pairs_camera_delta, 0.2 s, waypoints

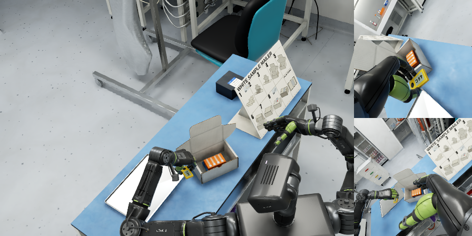R 358 60 1572, -83 51 22, -13 -56 82, 96, tips 15 -12 123, 21 106 124, 4 106 125, -13 107 122, -28 104 102. L 38 225 1795, 3 55 83, -89 39 -22, 29, tips 15 -24 124, 21 -69 125, 4 -67 125, -13 -62 122, -27 -64 110. Base. Camera 1593, -11 -67 -73

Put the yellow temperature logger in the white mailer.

R: position x=+0 y=+0 z=+1 rotation rx=+0.0 ry=-0.1 rz=+0.0 | L: position x=+44 y=-27 z=+23 rotation rx=+0.4 ry=+0.4 rz=+0.2 grip=-15 thumb thumb_x=+1 thumb_y=-11 thumb_z=-2 index index_x=+0 index_y=+8 index_z=-1 middle middle_x=+0 middle_y=+3 middle_z=+0 ring ring_x=+0 ring_y=+0 ring_z=+0 | base forward=+0 left=+0 turn_left=+0.0
